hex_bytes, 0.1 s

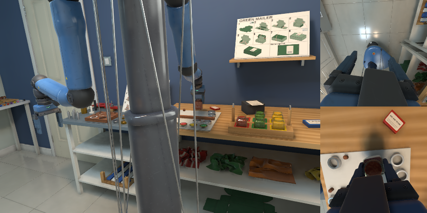R 247 390 1524, 11 94 32, 95 0 -32, 55. L -563 339 1015, 0 100 0, 61 0 79, 94. Base. Camera 1284, -2 26 97, 100 7 0

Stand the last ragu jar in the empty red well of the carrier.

7748D777A86A7FB6DD787800800800800800800000800800800
